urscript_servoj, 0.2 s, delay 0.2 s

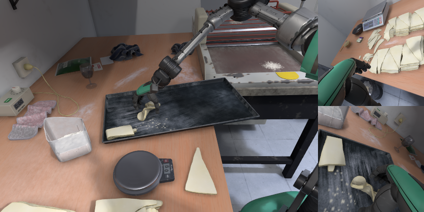R joints 39 113 -63 103 61 -46 83, 346 -661 883, -1 -1 -100, 43 -90 0, 76, tips 15 1 124, 21 92 125, 4 92 125, -13 93 121, -28 94 107. L joints 108 17 -80 85 -115 90 -114, 568 -26 1102, 0 0 -100, -100 0 0, 96, tips 15 12 123, 21 -106 124, 4 -106 125, -13 -107 122, -28 -104 102. Torso joints 239. Camera 720 -113 1388, -50 -63 -60, -75 66 -7
servoj([0.6870, 1.9700, -1.0909, 1.7967, 1.0588, -0.8065, 1.4560]) # right
rq_move(53) # right
set_thumb([0.015, 0.001, 0.124]) # right
set_index([0.021, 0.092, 0.125]) # right
set_middle([0.004, 0.092, 0.125]) # right
set_ring([-0.013, 0.093, 0.121]) # right
set_little([-0.028, 0.094, 0.107]) # right
servoj([1.8898, 0.2976, -1.3989, 1.4907, -2.0075, 1.5633, -1.9843]) # left
rq_move(0) # left
set_thumb([0.015, 0.012, 0.123]) # left
set_index([0.021, -0.106, 0.124]) # left
set_middle([0.004, -0.106, 0.125]) # left
set_ring([-0.013, -0.107, 0.122]) # left
set_little([-0.028, -0.104, 0.102]) # left
set_torso([0.239])

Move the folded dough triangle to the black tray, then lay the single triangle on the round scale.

servoj([0.7268, 2.0767, -1.0072, 1.8981, 1.1691, -0.8897, 1.3803]) # right
set_index([0.021, 0.093, 0.126]) # right
set_little([-0.028, 0.095, 0.107]) # right
servoj([1.8896, 0.2989, -1.3986, 1.4920, -2.0074, 1.5631, -1.9841]) # left
